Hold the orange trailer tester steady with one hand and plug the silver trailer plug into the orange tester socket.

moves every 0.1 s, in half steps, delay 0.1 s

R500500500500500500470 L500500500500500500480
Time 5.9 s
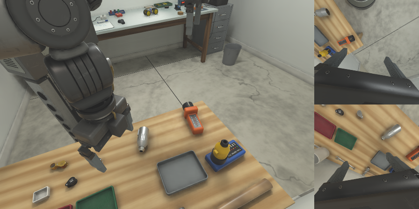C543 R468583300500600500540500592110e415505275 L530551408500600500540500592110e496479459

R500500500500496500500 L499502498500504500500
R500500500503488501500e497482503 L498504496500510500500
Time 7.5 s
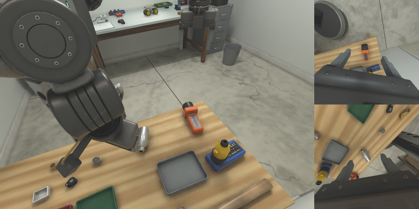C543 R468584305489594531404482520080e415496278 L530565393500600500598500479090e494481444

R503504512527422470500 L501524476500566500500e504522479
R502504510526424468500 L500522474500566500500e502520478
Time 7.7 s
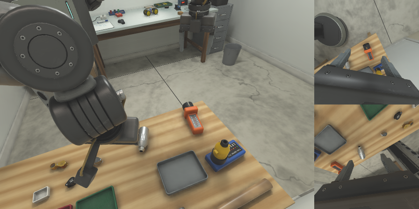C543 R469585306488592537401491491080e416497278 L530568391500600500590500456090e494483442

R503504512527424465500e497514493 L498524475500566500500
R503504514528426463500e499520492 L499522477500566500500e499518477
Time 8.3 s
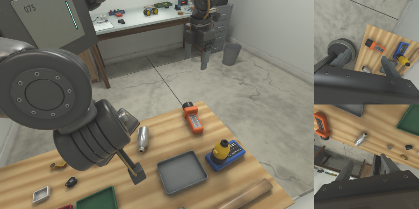C543 R469587309489584553443538427080e415501276 L530575383499600500538500408090e494489434

R504506516525434449500e492528486 L501522476499564498500e499524477
R505508513524438447500 L500522474500564500500e496524476
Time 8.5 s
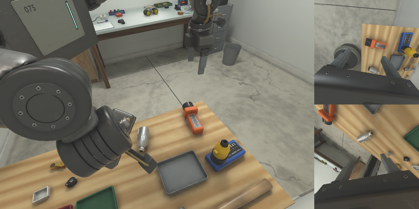C543 R470587311489581558470553421080e415503275 L530578380500600500516500401090e494492431

R506508515523440445500 L498524475500566500500e496524474
R506508515524440443500 L501522476500566500500e495524476
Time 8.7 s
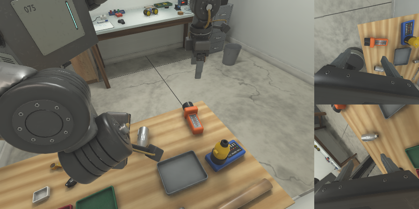C543 R471588313491577563499563422080e414505274 L530580377500600500492500400090e494494428

R507508517523442439500e490526487 L502524478500566500500e494526474
R507508517520444438500e488526486 L501522476500566500500e492524471
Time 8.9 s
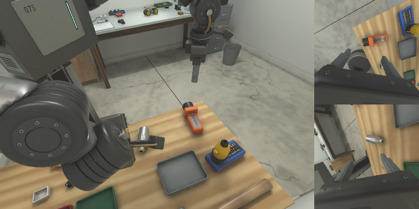C543 R471589314493574567529566431080e414507273 L530582375500600500469500405090e493497425

R507510517518446434500 L500524474500566500500e491526471
R507508517518448432500 L499522472500566500500e489524472
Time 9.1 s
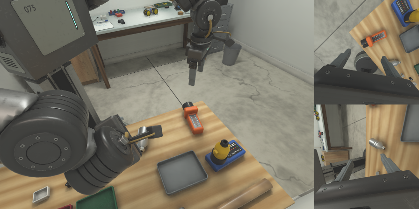C543 R472590316495570571556561444080e413510272 L530585373500600500447500415090e492500422

R508510519517450430500e488530487 L499524477500566500500e489526472
R508512520515452431500e491532489 L499524477500566500500e489528472
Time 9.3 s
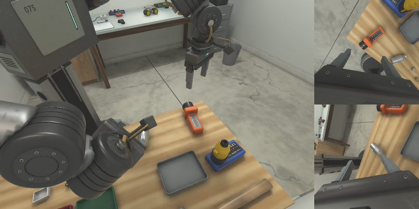C543 R473591318498566575578547460080e411512271 L530587370500600500428500430090e491502419

R508520520513458436500 L501526476500564500500e489532472
R507530523510464446500 L502532478500558500500e489536472
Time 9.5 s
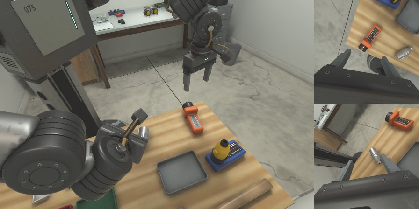C543 R474592320501562578593527477080e411515269 L530590367500600500414500449090e490505416

R504538524509474458500 L501536480500548500500e490534476
R503542523505482470500 L501540487500536500500e496530484
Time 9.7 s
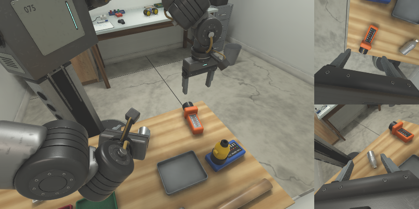C543 R474596322502559581599510489080e411518269 L530594365500600500405500468090e488509413

R501538519502492484500 L501534491499522498500e499524492
R502530514 L498530496499512498500
